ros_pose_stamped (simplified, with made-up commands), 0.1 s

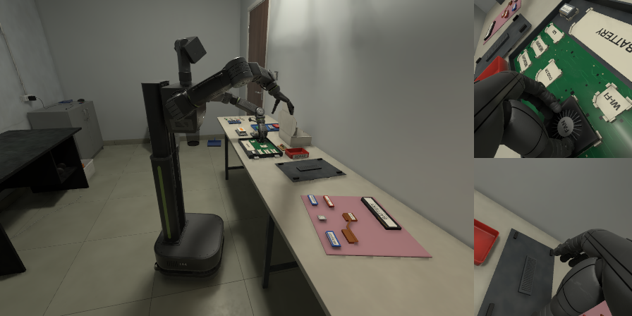R 565 22 319, 0 0 -100, 100 0 0, 81, tips 13 -10 103, 18 89 104, 3 90 105, -11 90 102, -24 88 86. L 485 390 36, 0 0 -100, -28 96 0, 31, tips 13 -17 104, 20 -61 105, 5 -62 104, -8 -34 55, -18 -33 50. Base. Camera 373 -1174 572, -4 91 -41, 100 5 1
right_pose: {position: {x: 0.5655, y: 0.0220, z: 0.3187}, orientation: {x: -0.707, y: -0.707, z: 0.000, w: 0.000}}
right_gripper: {position: 0.0806}
right_thumb: {thumb_x: 0.0125, thumb_y: -0.0104, thumb_z: 0.1033}
right_index: {index_x: 0.0177, index_y: 0.0890, index_z: 0.1043}
right_middle: {middle_x: 0.0033, middle_y: 0.0896, middle_z: 0.1053}
right_ring: {ring_x: -0.0105, ring_y: 0.0899, ring_z: 0.1022}
right_little: {little_x: -0.0237, little_y: 0.0878, little_z: 0.0858}
left_pose: {position: {x: 0.4846, y: 0.3904, z: 0.0356}, orientation: {x: -0.141, y: 0.990, z: 0.000, w: 0.001}}
left_gripper: {position: 0.0312}
left_thumb: {thumb_x: 0.0132, thumb_y: -0.0174, thumb_z: 0.1039}
left_index: {index_x: 0.0198, index_y: -0.0606, index_z: 0.1047}
left_middle: {middle_x: 0.0053, middle_y: -0.0618, middle_z: 0.1045}
left_ring: {ring_x: -0.0081, ring_y: -0.0338, ring_z: 0.0554}
left_little: {little_x: -0.0181, little_y: -0.0326, little_z: 0.0503}
base: {forward: 0.0000, left: 0.0000, turn_left: 0.000}

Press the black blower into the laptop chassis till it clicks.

right_pose: {position: {x: 0.5672, y: 0.0229, z: 0.3180}, orientation: {x: -0.707, y: -0.707, z: 0.001, w: 0.000}}
left_pose: {position: {x: 0.4846, y: 0.3912, z: 0.0245}, orientation: {x: -0.140, y: 0.990, z: 0.001, w: 0.000}}
left_gripper: {position: 0.0443}
left_thumb: {thumb_x: 0.0122, thumb_y: -0.0102, thumb_z: 0.1050}
left_index: {index_x: 0.0206, index_y: -0.0660, index_z: 0.1057}
left_middle: {middle_x: 0.0053, middle_y: -0.0660, middle_z: 0.1055}
left_ring: {ring_x: -0.0081, ring_y: -0.0338, ring_z: 0.0555}
left_little: {little_x: -0.0174, little_y: -0.0324, little_z: 0.0503}
base: {forward: 0.0002, left: -0.0002, turn_left: 0.000}
